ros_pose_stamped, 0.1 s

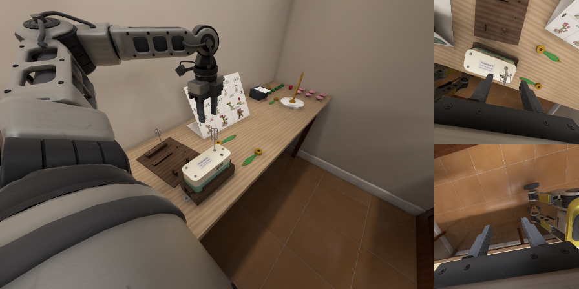R 329 -201 345, 0 0 -100, -100 0 0, 60. L 386 391 295, 0 0 -100, 99 15 0, 54. Base. Head 45 42. Camera 99 59 553, 52 53 -67, 71 -71 0
right_pose: {position: {x: 0.3285, y: -0.2011, z: 0.3451}, orientation: {x: -0.706, y: 0.708, z: 0.000, w: 0.000}}
right_gripper: {position: 0.0601}
left_pose: {position: {x: 0.3862, y: 0.3906, z: 0.2949}, orientation: {x: -0.653, y: -0.757, z: 0.000, w: 0.000}}
left_gripper: {position: 0.0538}
base: {forward: 0.0000, left: 0.0000, turn_left: 0.000}
head: {pan: 0.786, tilt: 0.735}

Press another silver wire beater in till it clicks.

right_pose: {position: {x: 0.3284, y: -0.2006, z: 0.3452}, orientation: {x: -0.706, y: 0.708, z: 0.000, w: 0.000}}
left_pose: {position: {x: 0.3706, y: 0.4444, z: 0.2859}, orientation: {x: -0.534, y: -0.845, z: 0.000, w: 0.000}}
left_gripper: {position: 0.0555}
base: {forward: -0.0002, left: 0.0000, turn_left: 0.000}
head: {pan: 0.784, tilt: 0.735}
